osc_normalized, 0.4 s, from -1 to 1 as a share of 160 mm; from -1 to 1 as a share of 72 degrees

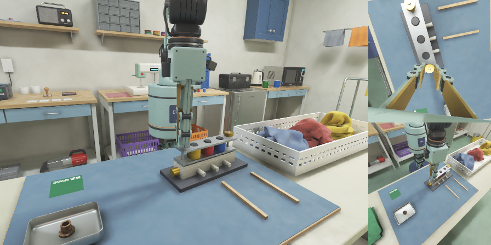R 766 -319 148, 0 0 -100, 94 -33 0, 27. Base. Camera 1240 -587 354, -83 47 -29, 49 87 3

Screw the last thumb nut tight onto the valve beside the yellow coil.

[0.001, -0.005, -0.001, -0.001, 0.000, -0.486, 0.72, 0.000, 0.000, 0.000]
